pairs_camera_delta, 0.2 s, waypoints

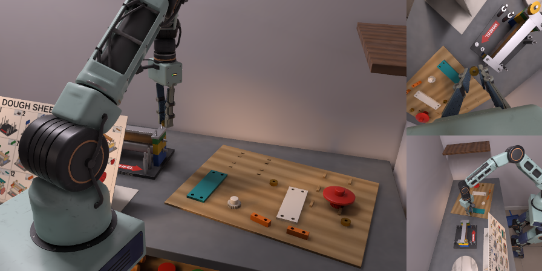R -116 -52 1261, -3 90 43, -62 -36 70, 24. Base. Camera 1509, 2 -90 -44

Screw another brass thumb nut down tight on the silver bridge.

position x=-27 y=-9 z=+28 rotation rx=+1.0 ry=-11.2 rz=-5.5 grip=-24 | base forward=-1 left=+1 turn_left=+0.0
